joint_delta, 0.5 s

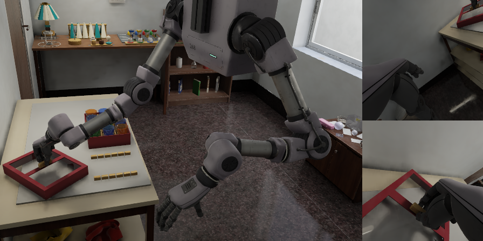R joints 29 -4 41 -43 -59 83, 590 -316 67, 0 0 -100, 47 -88 0, 6, tips 15 36 123, 21 57 125, 5 56 125, -11 40 58, -27 38 54. L joints -26 28 130 24 -63 2, 349 320 193, 0 0 -100, -96 28 0, 96, tips 15 12 123, 26 -105 124, 5 -106 125, -16 -106 122, -40 -102 103. Torso joints 603. Base. Camera 766 918 862, -49 -74 -45, -85 53 6

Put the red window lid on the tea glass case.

R472492685541379389494t505534482i498480491m500482490r500501498l500502497
